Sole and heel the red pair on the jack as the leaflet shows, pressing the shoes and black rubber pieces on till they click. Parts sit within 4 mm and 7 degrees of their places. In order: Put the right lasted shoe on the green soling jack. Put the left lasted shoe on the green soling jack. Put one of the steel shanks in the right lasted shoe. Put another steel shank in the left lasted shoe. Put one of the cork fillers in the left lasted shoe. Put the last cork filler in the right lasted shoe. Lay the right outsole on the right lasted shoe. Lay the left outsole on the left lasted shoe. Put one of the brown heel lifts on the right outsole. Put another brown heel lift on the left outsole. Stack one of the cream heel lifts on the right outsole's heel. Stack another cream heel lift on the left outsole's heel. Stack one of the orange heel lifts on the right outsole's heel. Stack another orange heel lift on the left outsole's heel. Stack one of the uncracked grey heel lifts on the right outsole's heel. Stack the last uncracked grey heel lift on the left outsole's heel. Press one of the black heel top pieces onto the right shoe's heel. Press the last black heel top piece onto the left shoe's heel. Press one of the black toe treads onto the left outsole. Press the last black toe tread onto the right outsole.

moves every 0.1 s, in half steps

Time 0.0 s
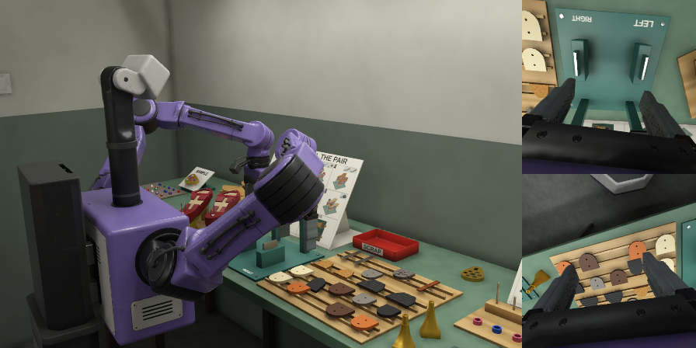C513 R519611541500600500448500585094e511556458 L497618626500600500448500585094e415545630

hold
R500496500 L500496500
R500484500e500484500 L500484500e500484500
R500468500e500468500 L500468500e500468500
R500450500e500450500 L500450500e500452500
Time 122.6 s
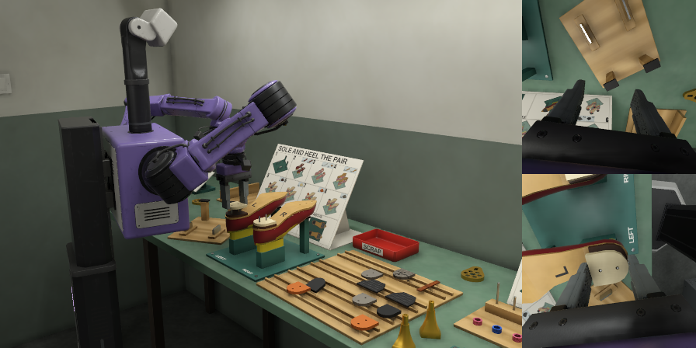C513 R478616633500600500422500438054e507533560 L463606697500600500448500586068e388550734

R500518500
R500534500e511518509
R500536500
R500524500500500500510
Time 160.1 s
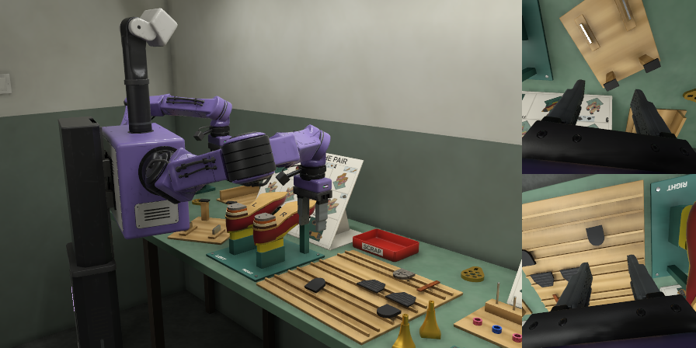C513 R533615575499600501439499579053e494552501 L463606697500600500448500586068e388550734

R594552392
R594552392e484550473
R594552392e490542481
R594554392e495536488
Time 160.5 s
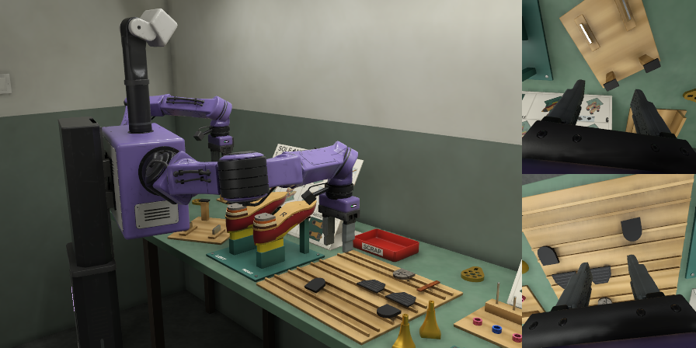C513 R547623558499600501439499579053e491560497 L463606697500600500448500586068e388550734

R593556394498502498500
R591560395
R589566397
R585572401
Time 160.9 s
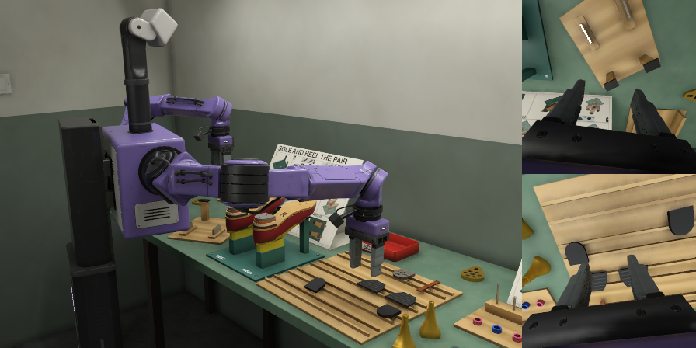C513 R561633542499600501439499579053e492563497 L463606697500600500448500586068e388550734

R574570414
R560562429
R540542453
hold
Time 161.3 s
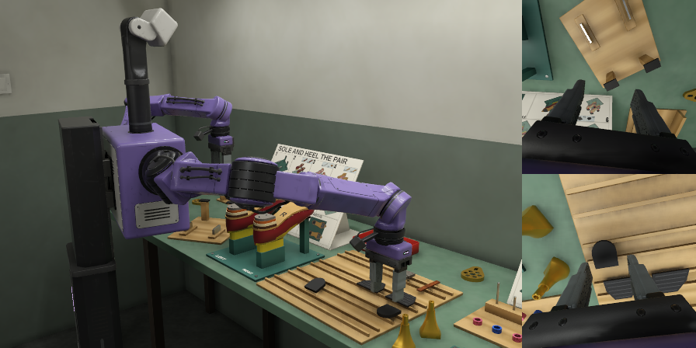C513 R570642532499600500439499579053e496564500 L464606697500600500448500586068e388550734

hold
hold
hold
R502520500500502500500
R502538500
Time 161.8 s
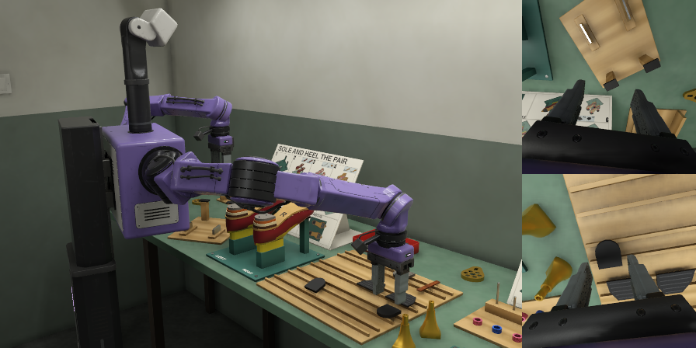C513 R571643531500600500439500580053e497564500 L463606697500600500448500586068e388550734

R500550500
R500550500
R500534500
hold
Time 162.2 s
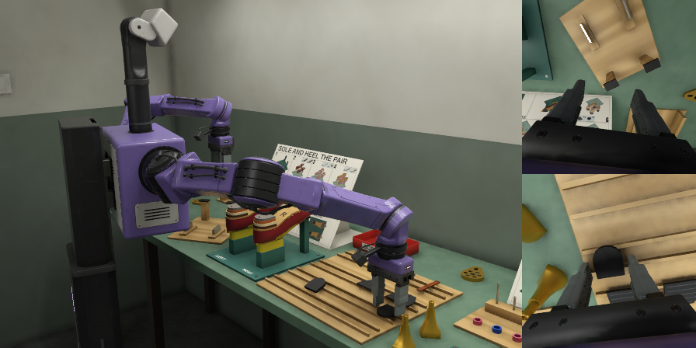C513 R571650531500600500440500580053e499565502 L464606697500600500448500586068e388550734

R500506500
R500502500
hold
R500500500500500500460
